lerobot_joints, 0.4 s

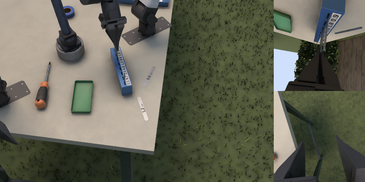R joints -34 -8 124 58 61 108, 346 -349 115, 36 35 -87, 65 -76 -4, 75. L joints 86 -31 137 51 132 58, 160 105 104, 69 -23 -68, 32 95 0, 0. Camera 898 -306 970, -50 34 -80, 55 83 0
{"right_j1.pos": -34.1, "right_j2.pos": -8.4, "right_j3.pos": 124.1, "right_j4.pos": 57.9, "right_j5.pos": 60.6, "right_j6.pos": 107.7, "right_grip.pos": 100, "left_j1.pos": 86.1, "left_j2.pos": -30.5, "left_j3.pos": 136.9, "left_j4.pos": 51.3, "left_j5.pos": 132.3, "left_j6.pos": 58.5, "left_grip.pos": 1}

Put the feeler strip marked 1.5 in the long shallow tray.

{"right_j1.pos": -34.1, "right_j2.pos": -8.4, "right_j3.pos": 124.1, "right_j4.pos": 57.9, "right_j5.pos": 60.6, "right_j6.pos": 107.7, "right_grip.pos": 100, "left_j1.pos": 86.1, "left_j2.pos": -30.5, "left_j3.pos": 131.3, "left_j4.pos": 56.8, "left_j5.pos": 132.0, "left_j6.pos": 58.0, "left_grip.pos": 0}
